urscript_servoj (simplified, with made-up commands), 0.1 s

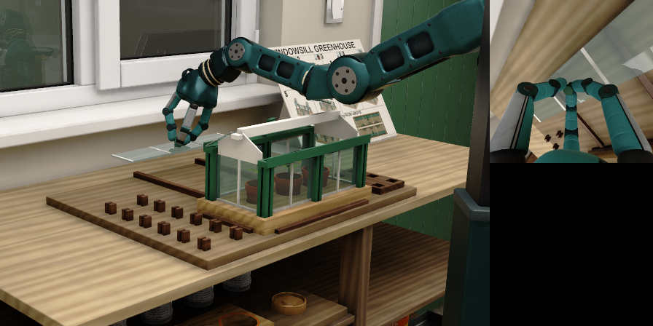R joints -55 53 48 18 -43 165, 448 594 996, 7 34 -94, -41 -85 -34, 10, tips 0 -17 152, 8 5 151, -11 7 152. Torso joints 712. Base. Camera -1211 400 1380, 97 3 -25, 4 -100 3
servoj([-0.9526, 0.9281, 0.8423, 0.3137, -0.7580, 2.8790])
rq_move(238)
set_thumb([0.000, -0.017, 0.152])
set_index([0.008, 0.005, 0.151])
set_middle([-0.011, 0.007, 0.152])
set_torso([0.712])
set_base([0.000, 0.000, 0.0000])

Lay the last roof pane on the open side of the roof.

servoj([-0.9562, 0.9229, 0.8564, 0.3057, -0.7641, 2.8868])
rq_move(255)
set_thumb([0.000, -0.001, 0.144])
set_index([-0.007, -0.004, 0.141])
set_middle([0.007, -0.006, 0.140])
set_base([-0.004, 0.000, 0.0073])
